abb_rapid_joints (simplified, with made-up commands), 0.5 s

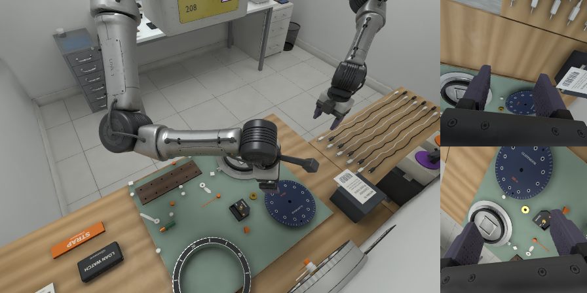R joints 39 24 -44 94 60 -87 1, 529 -90 238, 3 42 -91, 71 -65 -28, 94. L joints 71 50 -103 107 69 -68 -22, 451 248 190, 0 0 -100, 100 9 0, 60. Torso joints 568. Base. Camera 736 -409 756, -52 37 -77, 56 83 2
T_ROB_R: MoveAbsJ [39.0,24.0,-44.4,93.8,60.2,-87.2,1.2], v10, fine, tool0;
T_ROB_R: g_MoveTo 94.0;
T_ROB_L: MoveAbsJ [71.2,49.7,-103.0,107.2,68.9,-68.1,-22.1], v10, fine, tool0;
T_ROB_L: g_MoveTo 60.0;
Set_torso [568.3];
Set_base [0.0,0.0,0.0];

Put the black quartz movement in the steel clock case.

T_ROB_R: MoveAbsJ [43.0,28.6,-58.2,95.1,57.1,-87.5,-15.3], v150, fine, tool0;
T_ROB_L: MoveAbsJ [71.3,49.8,-103.0,107.3,69.0,-68.2,-22.0], v10, fine, tool0;
